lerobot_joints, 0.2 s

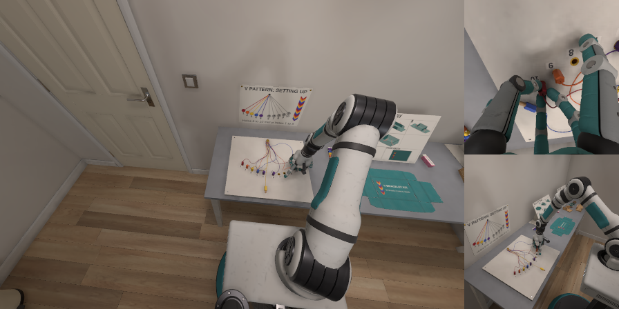R joints 16 50 101 8 28 -52, 579 -134 844, 5 6 -100, 88 47 7, 13, tips 0 -13 145, 90 -29 145, 10 13 146, -9 11 146, -89 -29 145. Torso joints 767. Base. Camera 16 193 1703, 58 6 -81, 10 -100 0
{"j1.pos": 16.3, "j2.pos": 50.1, "j3.pos": 100.8, "j4.pos": 8.3, "j5.pos": 27.5, "j6.pos": -51.8, "grip.pos": 8, "thumb_x.pos": 0.0, "thumb_y.pos": -12.6, "thumb_z.pos": 145.1, "index_x.pos": 89.6, "index_y.pos": -28.9, "index_z.pos": 145.3, "middle_x.pos": 9.9, "middle_y.pos": 13.3, "middle_z.pos": 146.3, "ring_x.pos": -9.2, "ring_y.pos": 11.4, "ring_z.pos": 146.4, "little_x.pos": -89.5, "little_y.pos": -29.3, "little_z.pos": 145.0, "t1.pos": 766.5, "forward.pos": 0.0, "left.pos": 0.0, "turn_left.pos": 0.0}

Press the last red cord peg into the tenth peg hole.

{"j1.pos": 15.9, "j2.pos": 48.1, "j3.pos": 102.4, "j4.pos": 7.8, "j5.pos": 28.1, "j6.pos": -50.2, "grip.pos": 9, "thumb_x.pos": 0.0, "thumb_y.pos": -15.6, "thumb_z.pos": 144.5, "index_x.pos": 90.3, "index_y.pos": -29.1, "index_z.pos": 144.7, "middle_x.pos": 10.9, "middle_y.pos": 14.7, "middle_z.pos": 145.3, "ring_x.pos": -10.0, "ring_y.pos": 13.6, "ring_z.pos": 145.3, "little_x.pos": -90.3, "little_y.pos": -29.2, "little_z.pos": 144.6, "t1.pos": 766.8, "forward.pos": 0.1, "left.pos": -0.2, "turn_left.pos": 0.0}
